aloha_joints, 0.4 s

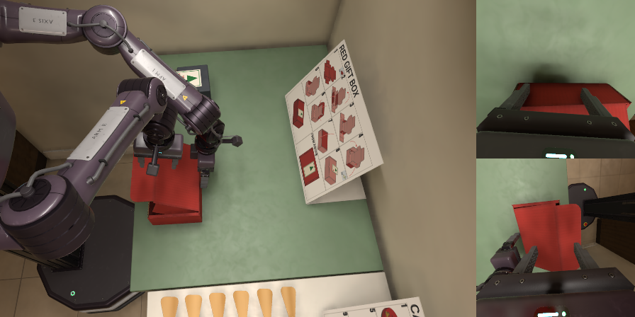R joints 103 8 -111 86 -73 26 80, 441 6 231, -21 1 -98, -98 5 21, 70. L joints 81 4 -121 49 -60 24 -42, 546 59 56, -16 -13 -98, -3 -99 13, 100. Torso joints 829. Base. Camera 615 -416 1055, 4 45 -89, 100 -9 0
[1.413, 0.078, -2.110, 0.854, -1.041, 0.424, -0.736, 0.91, 1.804, 0.134, -1.943, 1.496, -1.282, 0.462, 1.402, 0.63, 0.829, 0.000, 0.000, 0.000]

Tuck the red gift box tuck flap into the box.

[1.412, 0.084, -2.103, 0.852, -1.043, 0.422, -0.723, 0.91, 1.799, 0.146, -1.974, 1.582, -1.216, 0.395, 1.471, 0.63, 0.829, 0.000, 0.000, 0.000]
